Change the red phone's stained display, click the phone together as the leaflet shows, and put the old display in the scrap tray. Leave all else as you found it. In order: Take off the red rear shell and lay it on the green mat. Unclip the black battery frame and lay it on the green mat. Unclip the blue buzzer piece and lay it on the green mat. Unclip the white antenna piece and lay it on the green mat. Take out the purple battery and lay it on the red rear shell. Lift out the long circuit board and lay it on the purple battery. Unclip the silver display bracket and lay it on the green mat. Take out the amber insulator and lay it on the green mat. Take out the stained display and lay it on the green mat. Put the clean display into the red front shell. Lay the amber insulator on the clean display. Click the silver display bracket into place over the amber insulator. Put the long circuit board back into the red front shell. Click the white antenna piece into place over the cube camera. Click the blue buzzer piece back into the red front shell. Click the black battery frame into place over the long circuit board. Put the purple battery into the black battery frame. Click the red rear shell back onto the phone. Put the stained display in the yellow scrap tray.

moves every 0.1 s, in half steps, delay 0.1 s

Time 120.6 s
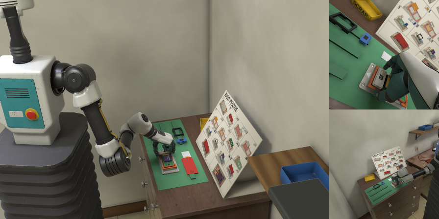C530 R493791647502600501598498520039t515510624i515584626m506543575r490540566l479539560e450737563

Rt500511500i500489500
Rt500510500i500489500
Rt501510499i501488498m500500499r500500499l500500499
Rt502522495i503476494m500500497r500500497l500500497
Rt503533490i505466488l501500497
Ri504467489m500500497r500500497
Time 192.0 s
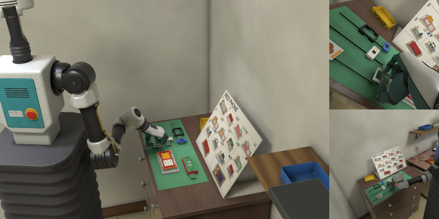C530 R485793662501600500597499524019t517522606i517568608m506544568r490541561l479540555e438743578

R537498418
R530500437500502500500
R519504462500502500500
R506504483
R501502496498502500500
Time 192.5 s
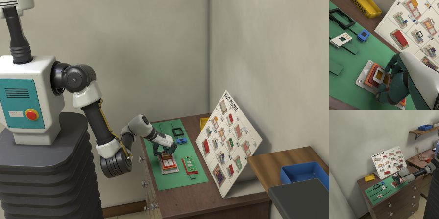C530 R494793644501600501598499521019t517522606i517568608m506544568r490541561l479540555e451735560

hold
hold
hold
R500500502
R500502502
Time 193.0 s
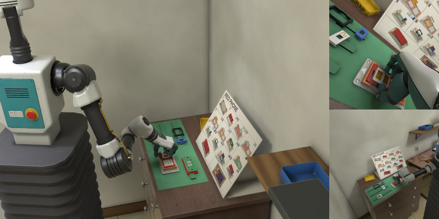C530 R494793643501600500598499520019t517522606i517568608m506544568r490541561l479540555e451735559

R500504502
R498506502
R498504502
R500502502
hold
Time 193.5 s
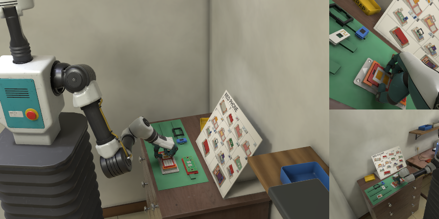C530 R494795643501600500598499520019t517522606i517568608m506544568r490541561l479540555e451735560

Rt499501500
Rt500501500i500499500
Rt500499500i500501500
Rt500496500i500504500
Rt499494500i499506500
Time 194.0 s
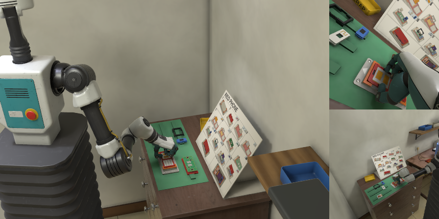C530 R495795643501600500598499520019t517522606i517568608m506544568r490541561l479540555e451735560

Rt499494501i499507500m500500503r500500502l500500502
Rt499497501m500500504r500499503l500499502
Rt500501500m500500505l500499503
Rr500499503
Rm500500502
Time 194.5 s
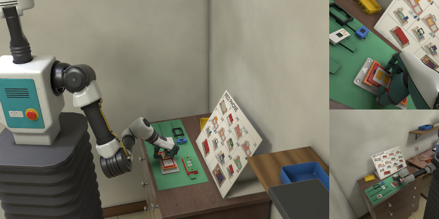C530 R495795643501600500598499520028t516517607i516576608m506544573r490540564l478539558e451736560

Rr500500502l501500501
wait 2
R492490499
R484484498
R470488496
R462498495
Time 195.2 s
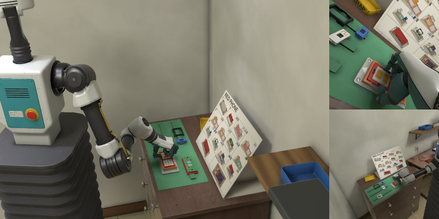C530 R493794642501600500598499520027t516518607i516576608m506544574r490540566l479539559e450736559

R470510496
R486516498
R498518500
R498522500i500499501
R498520500
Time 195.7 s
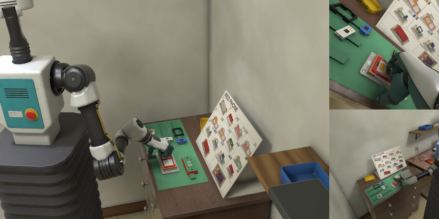C530 R488795641502600501598498520027t516518607i516576606m506544574r490540566l479539559e444737558

R496518499
Ri499500505
hold
Ri499501506
Ri499501506
R494516499i499501506
R494512499i499502507
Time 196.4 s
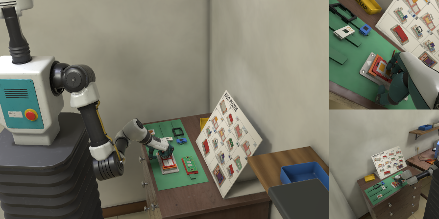C530 R489795641503600501598496520026t516518607i517575605m506544574r490540566l479539559e444737559

R494506499
R494502499
R496498499t500497501i499506505
R502492498i499506503
R513486496i499507502
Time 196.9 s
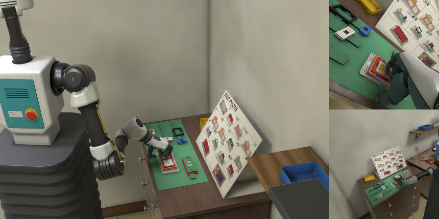C530 R488794642502600501598498520027t516518607i516576610m506544574r490540566l479539559e444737558

R541488491i499506500
R570492489i500500497
R591496486500502500500i501497496
R597496485
R591498484500502500500
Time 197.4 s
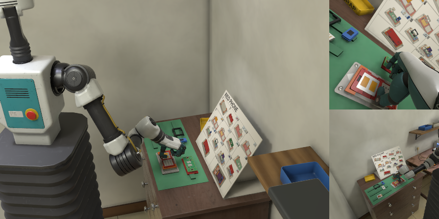C530 R505792638501600500598499519032t516515608i516580609m506544574r490540566l479539559e461729556

R580500486
R551506493
R523514497
R506512499
hold
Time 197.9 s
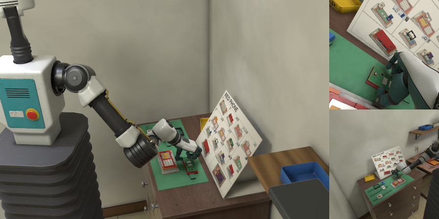C530 R520795635501600500598499519031t516515608i516579608m506544574r490540566l479539559e475720556

hold
hold
R498504502
R497510504
R497510504
